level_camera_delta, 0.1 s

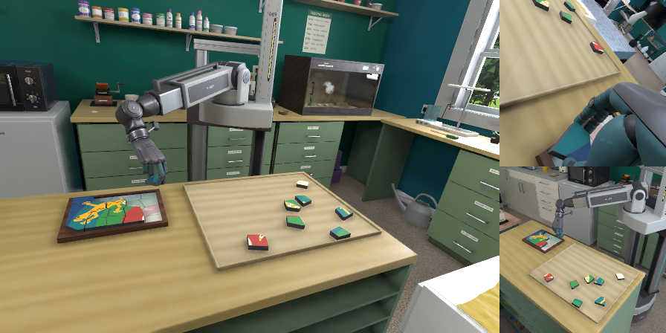R -276 418 834, 0 100 1, 78 0 -63, 39, tips 15 18 122, 24 72 123, 6 71 122, -8 29 65, -17 31 57. Base. Camera 490, 4 38 92, 100 -9 0

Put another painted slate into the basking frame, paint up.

R460501481499520501485t501510498i499493499m500496499r500500499l501500501 B500500500
